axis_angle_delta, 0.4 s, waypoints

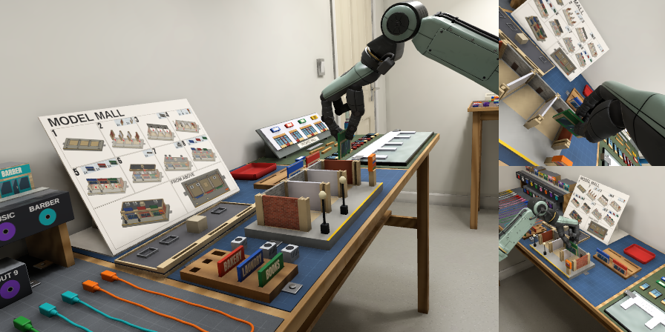R 516 -209 154, -1 -27 -96, 94 -33 8, 0, tips 19 46 149, 31 65 150, 9 66 150, -13 51 67. Base. Camera 523 670 281, 24 -95 -21, -97 -23 -10

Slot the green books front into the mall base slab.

position: -0.8 1.5 -0.8; rotation: 0.82 0.58 -0.01 0.1; gripper: 0.0; thumb: 0.1 1.3 -0.4; index: -0.2 -0.7 -0.2; middle: -0.1 -0.6 -0.3; ring: 0.0 0.0 0.0
base: 0.0 0.0 0.0
